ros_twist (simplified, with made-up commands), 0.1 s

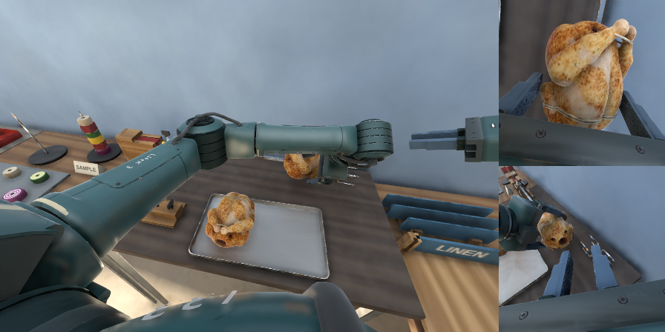R 586 -211 226, 30 84 -46, 94 -34 0, 26. L 556 -5 123, 52 35 -77, 80 10 59, 100. Base. Camera 109 28 477, 70 25 -67, 34 -94 0

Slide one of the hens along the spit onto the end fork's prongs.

right_twist: {linear: {x: 0.000, y: 0.000, z: 0.000}, angular: {x: 0.00, y: 0.00, z: 0.00}}
right_gripper: {position: 0.026}
left_twist: {linear: {x: -0.015, y: 0.108, z: -0.003}, angular: {x: 0.00, y: 0.00, z: 0.00}}
left_gripper: {position: 0.090}
cmd_vel: {linear: {x: 0.000, y: 0.000}, angular: {z: 0.00}}
